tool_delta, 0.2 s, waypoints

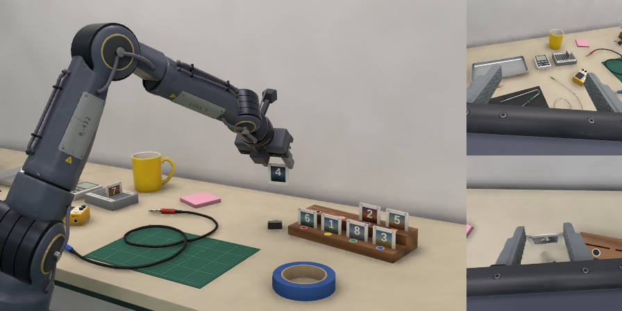R 86 388 1437, 34 65 68, 90 0 -44, 49. L -756 219 1480, 79 31 53, 55 2 -83, 110. Base. Camera 1334, -1 25 97, 100 3 0

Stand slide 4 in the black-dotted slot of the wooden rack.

R500552501487501510497 L500500500500500500500 B501501500
